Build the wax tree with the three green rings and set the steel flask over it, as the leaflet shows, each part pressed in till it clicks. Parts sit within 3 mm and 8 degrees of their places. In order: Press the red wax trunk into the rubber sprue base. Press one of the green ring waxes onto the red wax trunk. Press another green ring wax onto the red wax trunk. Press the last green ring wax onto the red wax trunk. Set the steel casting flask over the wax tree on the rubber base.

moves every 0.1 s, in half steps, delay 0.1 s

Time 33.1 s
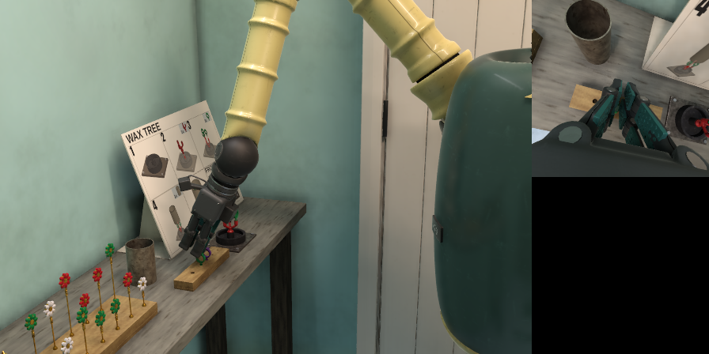C517 R462637565457589517535500594008e527476587

R502472501500506500500e521472465
R504462501500516500500
R504460501500526500500
R501460503500532500500
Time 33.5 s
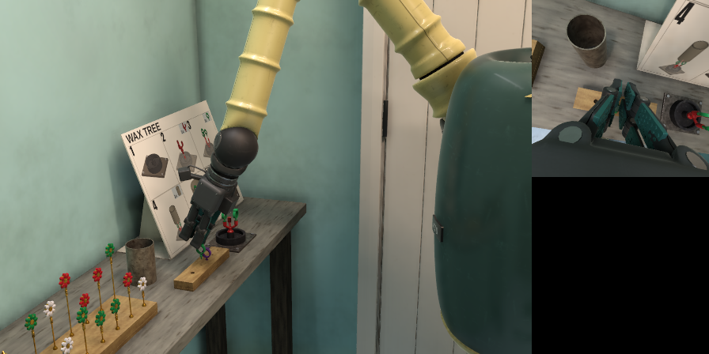C517 R462629566459589521546500589008e533469577

R501456504503534499500
R503456510503536499500
R504460512500536500500e526482475
R507470517500536500500e518490496
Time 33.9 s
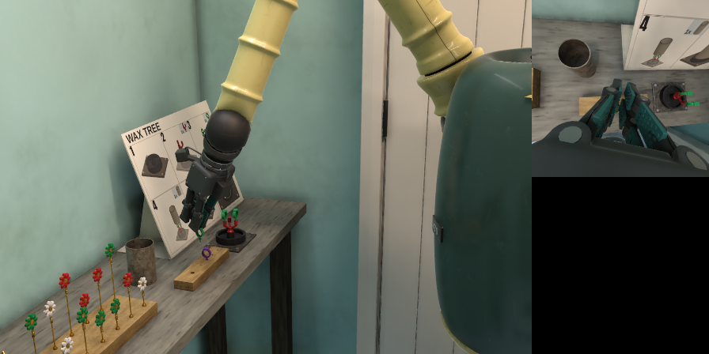C517 R463620567466588532568500574008e539464566

R508478524501536498500e512494507
R512486532501536498500e505498510
R514494537500536500500
R515498541500536500500
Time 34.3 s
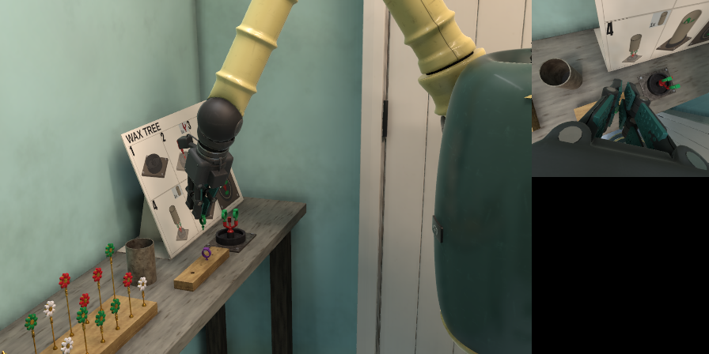C517 R466617574476589540585500552008e541463568

R514498543500534500500
R516498544500536500500
R516500544501536498500
R516500544501536498500
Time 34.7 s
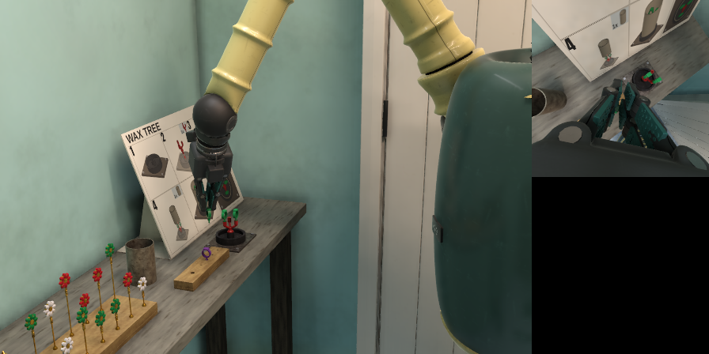C517 R469616584488589544596499528008e540464572

R514500543502536501500
R516500544502534501500
R517498542501534498500
R516498544500536500500
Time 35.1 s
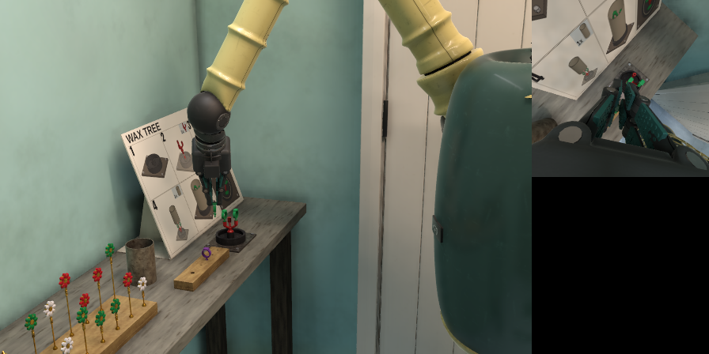C517 R473616594501589546600499501008e539465576

R514500543500536500500
R515500541501536498500
R515498540501534498500
R513500534502526501500
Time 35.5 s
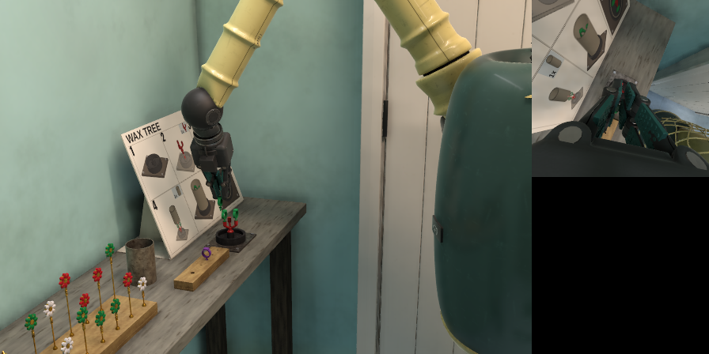C517 R475616602512589545597499477008e539466580

R509500522502518501500
R503498510500510500500
hold
hold
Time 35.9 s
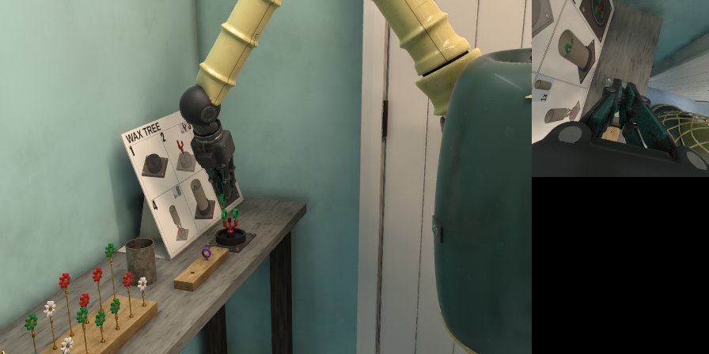C517 R477616606517589543594499465008e538467583

hold
hold
hold
R510502520
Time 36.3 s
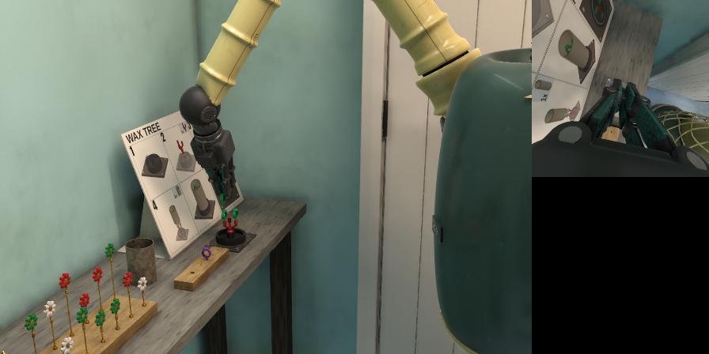C517 R477616606517589543594499465008e538467583

R515508540
R513520534
R508530520
R502534507
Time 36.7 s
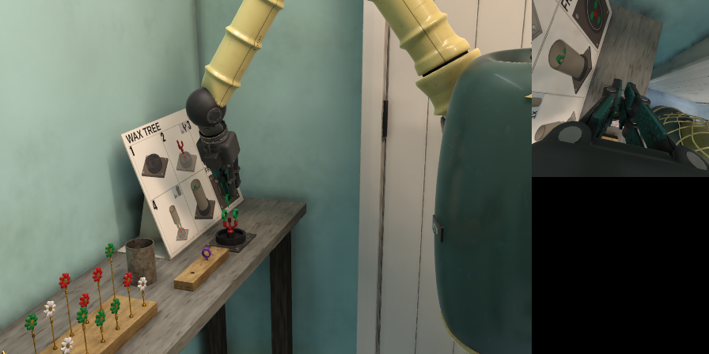C517 R479621613517589543594499465008e537469586

R501530503
R500524500
R501516498
R501512498
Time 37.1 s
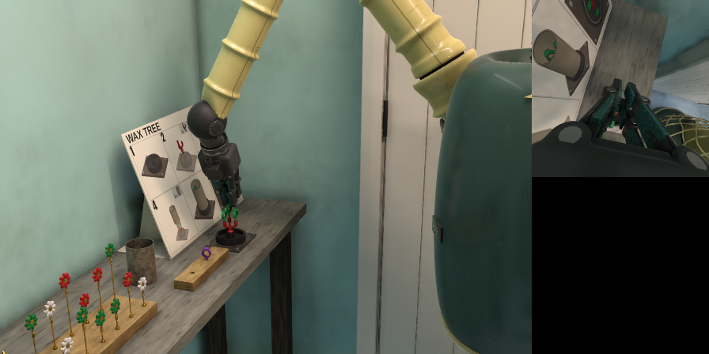C517 R479626614517589543594499465008e533472585

R500510500
R500508500
hold
hold
R500504500500500500515
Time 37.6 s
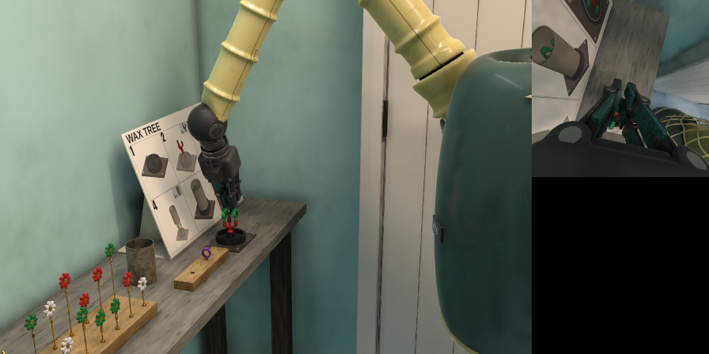C517 R479627614517589543594499465008e532472585

R500504500500500500506
hold
hold
R501498498
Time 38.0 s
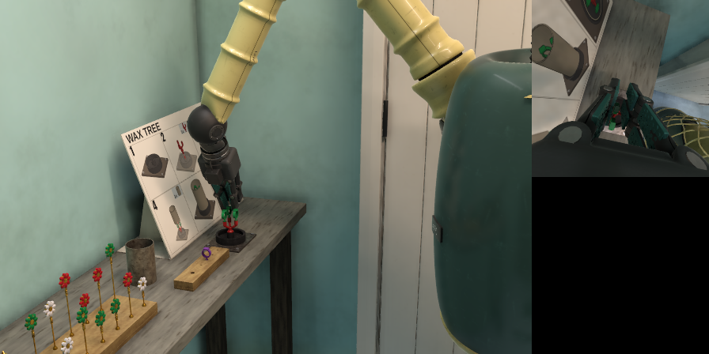C517 R479628614517589543594499465014e531473585

hold
R500494500
R500480500
R495466492500496500500
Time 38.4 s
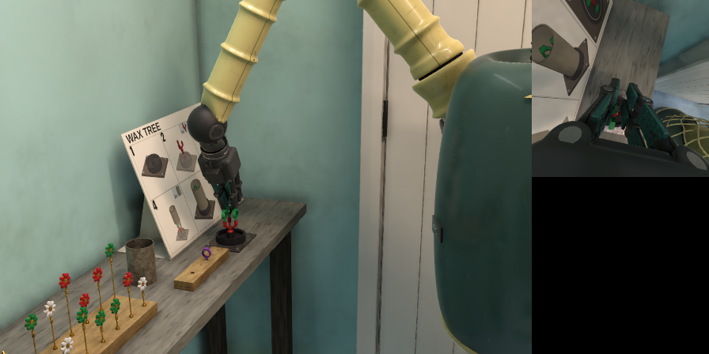C517 R479627614517589543594499465014e533472585

R487456478500486500500
R475460463500476500522
R463478450500470500500
R457494444500466500536
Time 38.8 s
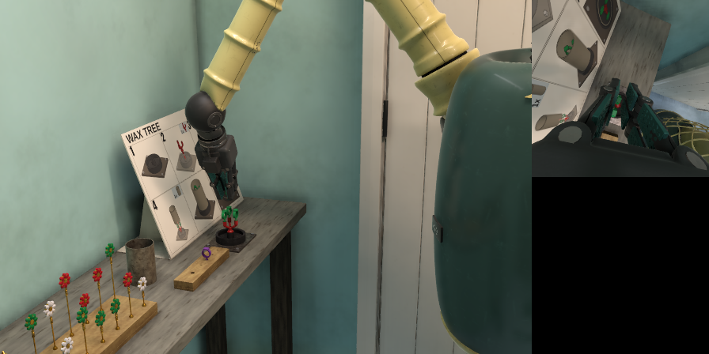C517 R475619608511589545598499478019e537468582

R455500443500462500500
R457498442500462500515
R459496443500464500500
R457498442500464500516
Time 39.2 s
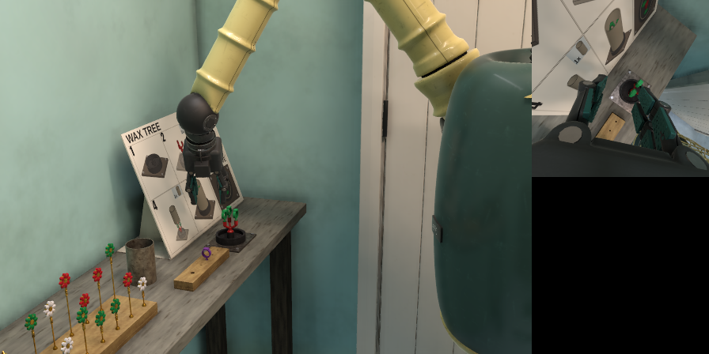C517 R465618595498589546600499506065e535468577

R457502442499462502500
R457504442499462502500
R459502443500464500500
R457504442500462500500
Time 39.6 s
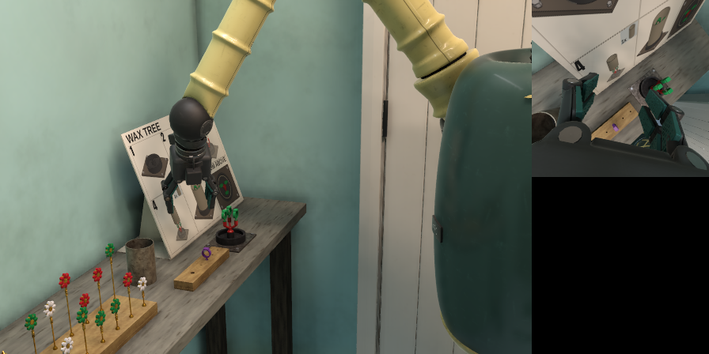C517 R457619584487588545595499531078e533469573

R457506442499462502500
R457506442499462502500
R457506442499462502500
R457506442497464501500
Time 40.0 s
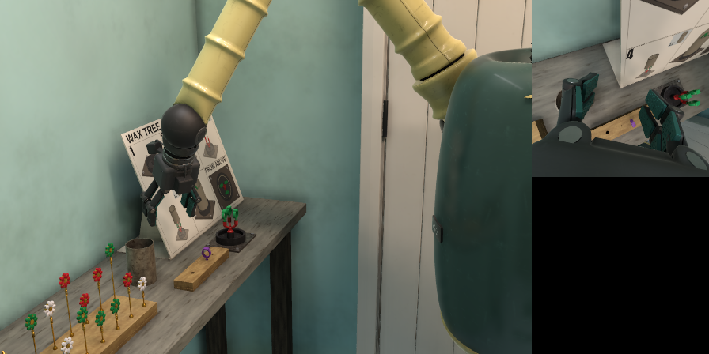C517 R447620571475588539583499556078e529471570

R457506442498464499500e482512491
R463508450500468500500e483510489
R472506460499474502500
R483502477499484502500
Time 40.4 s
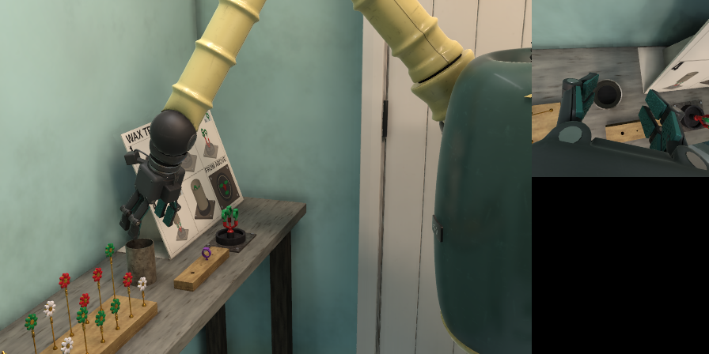C517 R438621559466589531565499576078e525474569

R495500492
hold
hold
hold
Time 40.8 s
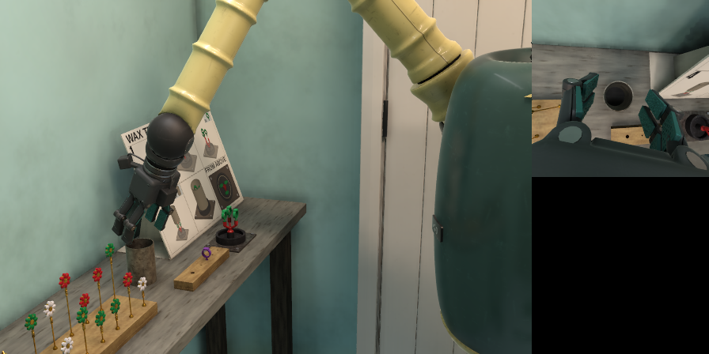C517 R436622556463588528559499581078e524474568

R496522505
R494544506
R492558505
R495558502
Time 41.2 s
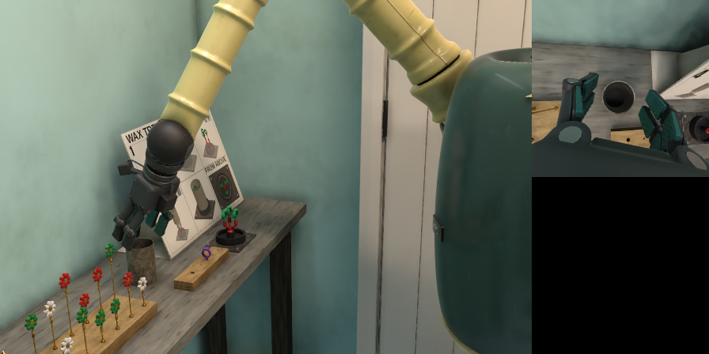C517 R435628557463589528559499580078e519478565

R500550500
R500540500
R500524500
hold
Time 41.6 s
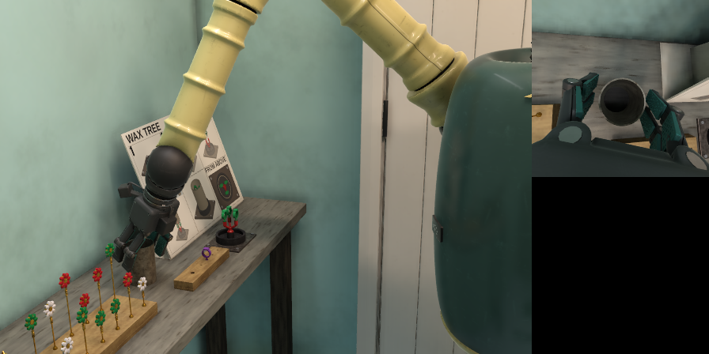C517 R435638557463588528559499580078e514483561

hold
R502498501500500500460
R500500500500500500460
R500500500500500500460
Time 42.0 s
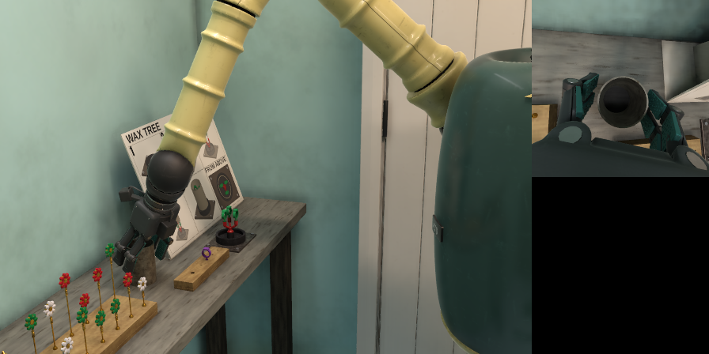C517 R435639557463588528559499581073e513483561

R500500500500500500460
R502496501500500500490
R503476503500500500490
R507450509500500500490
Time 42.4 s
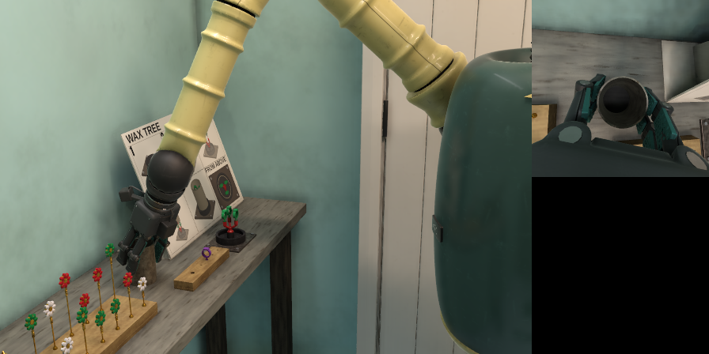C517 R435639557463589528559499581059e514483561

R520426522500504500500
R531416537500510500500
R544428550499522497500e563456544
R552448561499534496500e552466534
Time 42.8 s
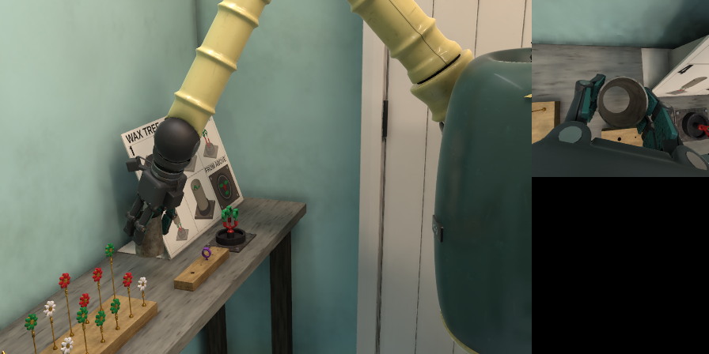C517 R441621565466589530566500575059e528472572

R553468564501538496500e539476527
R552476563501538496500e530482522
R553482564502538494500e527486518
R554486562502538494500e523488519
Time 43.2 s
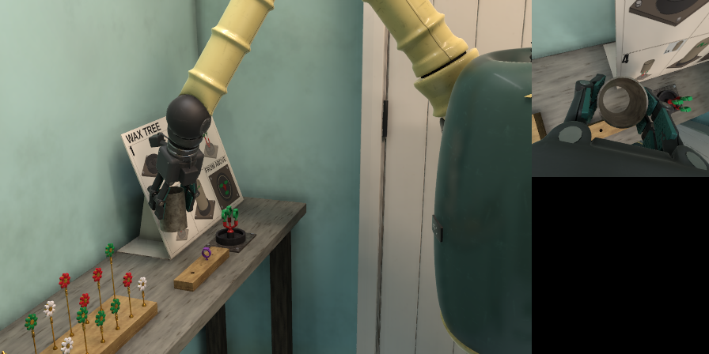C517 R451616577476589538582498557059e534468576

R553492564501538496500e521492518
R552494563501538496500
R554496562501538496500
R552496561501538496500
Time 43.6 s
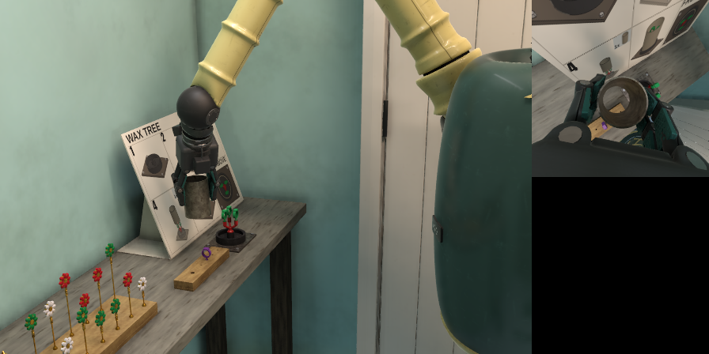C517 R464614593492590543596495528059e540466582

R552498561501538496500
R551502559501536496500
R541502547501530496500
R528500534501522496500
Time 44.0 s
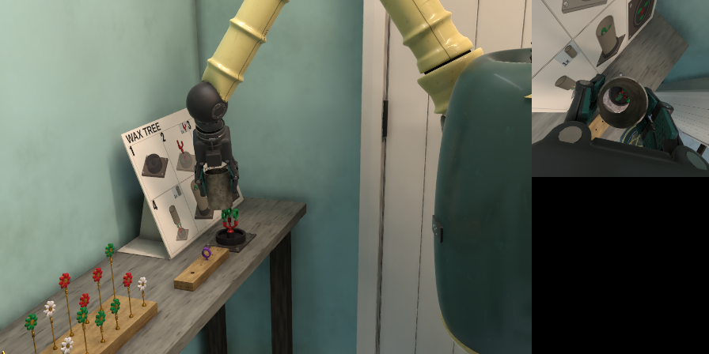C517 R474615604504590544600493505059e543465586

R515498518
hold
hold
hold
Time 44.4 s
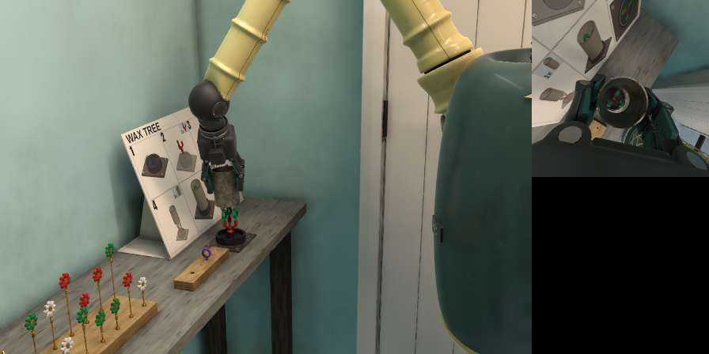C517 R477615607508590544600492498059e543465588

hold
R503514499
R503528499
R503540499502500501500
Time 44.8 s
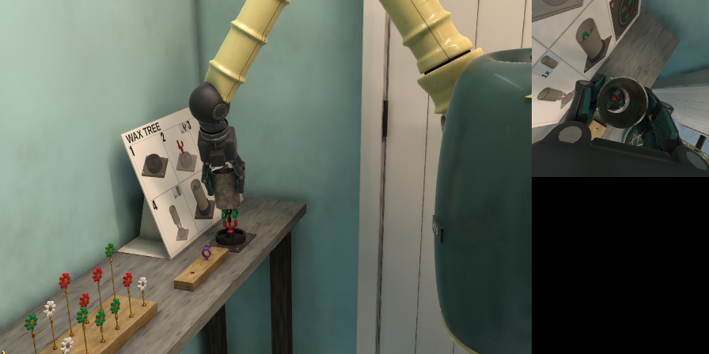C517 R477618607508589544600492498059e541467587

R503544497
R504544495
R503544497
R503540497
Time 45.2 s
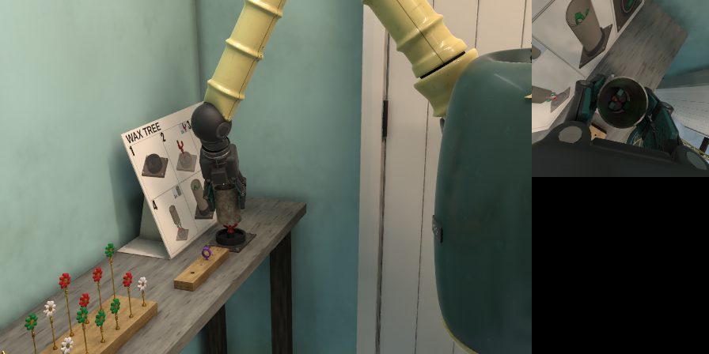C517 R478628607508589545600492498059e532471583

R505532498
R503522499
R503512499
R500506500
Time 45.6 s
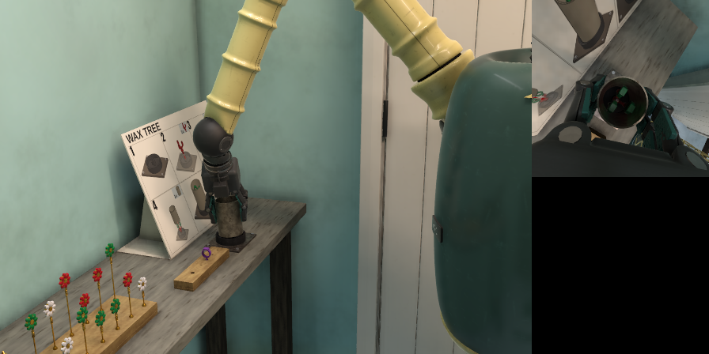C517 R478634607508589545600492498059e528474582

R498502499501500503500
R500504500502500505500
R503504497502500505500
hold
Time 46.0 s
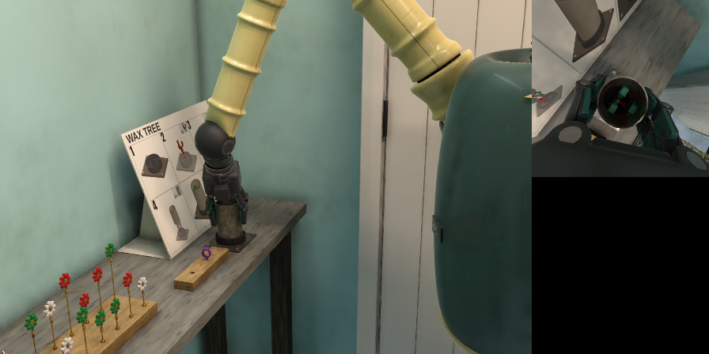C517 R478635607506589545600494498059e527474580

hold
hold
R503500499502500505500
R505502498503500510500
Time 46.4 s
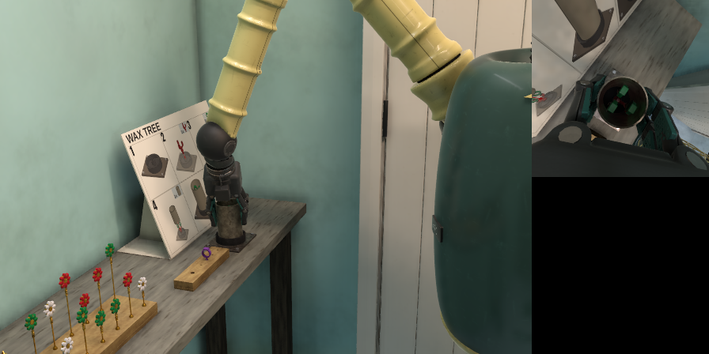C517 R478635607505589546600496497059e527474578

R503508497
R501512498
R500512500500500500500
hold
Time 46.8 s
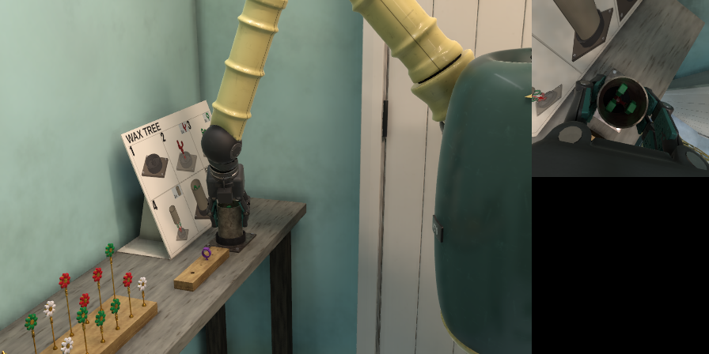C517 R479636606502588547600499498059e525474573

hold
R500510500498500499519
hold
hold
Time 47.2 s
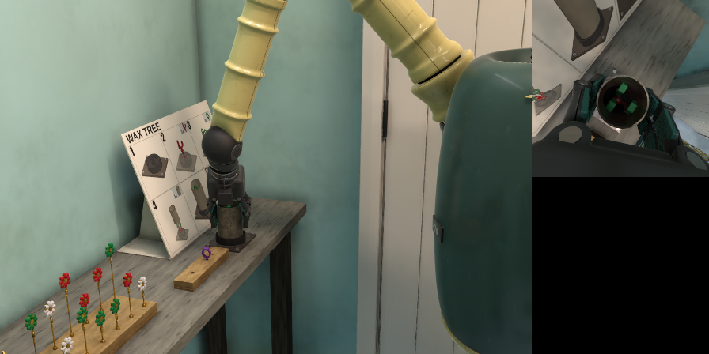C517 R479637606501588547600499498070e525475572

R500500500
R503496499
R500482500
R500464500
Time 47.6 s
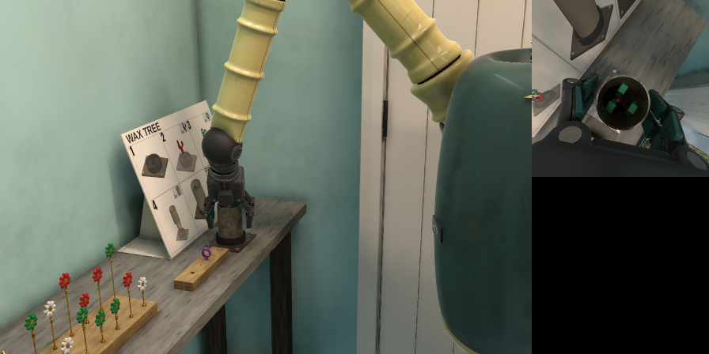C517 R479637606502588547600499498078e524475572

R503442499
R501428498
R500420494
R500420483
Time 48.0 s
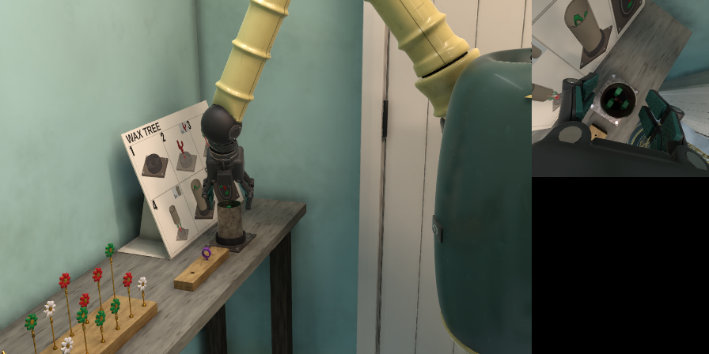C517 R479621606501589547600500498078e539466578

R500436460
R498456440
R498474442
R498484459
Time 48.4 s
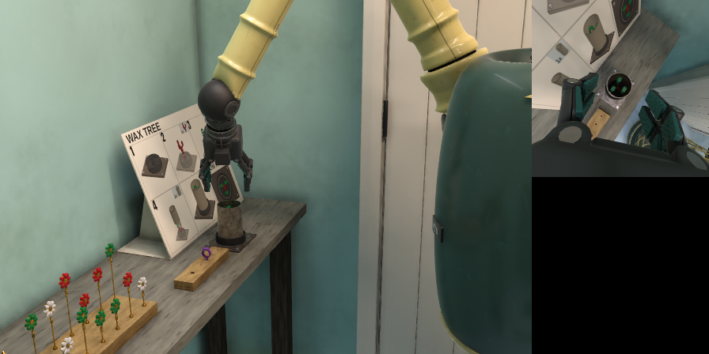C517 R479611596501588547600500498078e546461577

R499494480
R500500494
hold
hold
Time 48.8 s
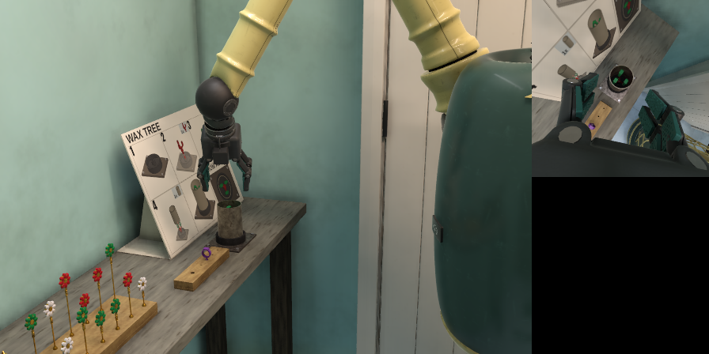C517 R478610593501588547600500498078e547460574

hold
hold
hold
hold
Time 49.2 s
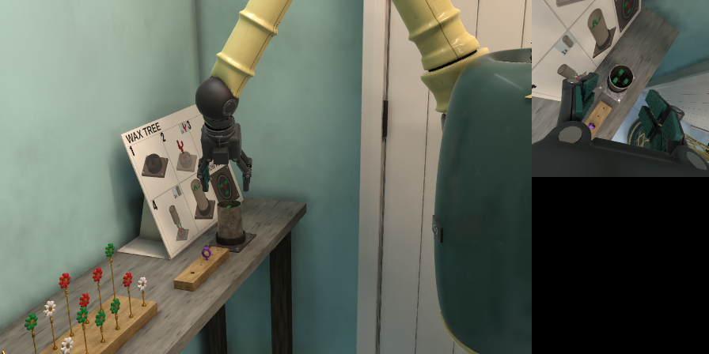C517 R478610593502588547600499498078e547460574

hold
hold
hold
hold
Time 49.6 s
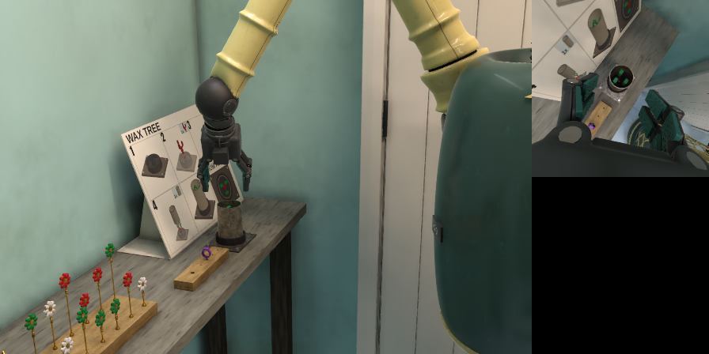C517 R478610593502588547600499498078e547460574

done
